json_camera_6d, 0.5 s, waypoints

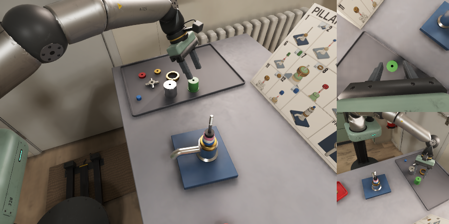R 90 -148 682, 44 74 51, -53 68 -51, 55. Base. Camera 530, -9 -64 -76
{"arm": {"position": [0.090, -0.148, 0.682], "rotation": [0.720, 0.045, -0.692, -0.532, 0.676, -0.510], "gripper": 0.055}, "base": [0.000, 0.000, 0.000]}

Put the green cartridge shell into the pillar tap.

{"arm": {"position": [0.096, -0.116, 0.729], "rotation": [0.720, 0.044, -0.693, -0.530, 0.678, -0.508], "gripper": 0.055}, "base": [0.000, 0.000, 0.000]}
